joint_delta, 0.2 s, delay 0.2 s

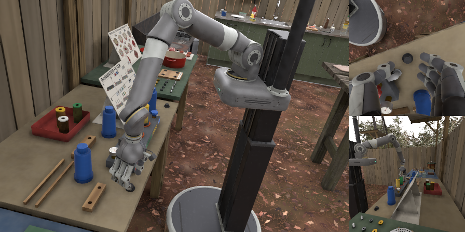R joints -20 62 25 92 -50 41 2, 515 353 64, 0 0 -100, 60 80 0, 62, tips 0 -44 176, 30 41 178, 0 42 178, -30 41 178. Torso joints 932. Base. Camera 476 1195 813, -10 -87 -48, -99 5 12

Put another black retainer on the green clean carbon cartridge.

R495510496494499493504489t500507500i500494500m500493500r500494500
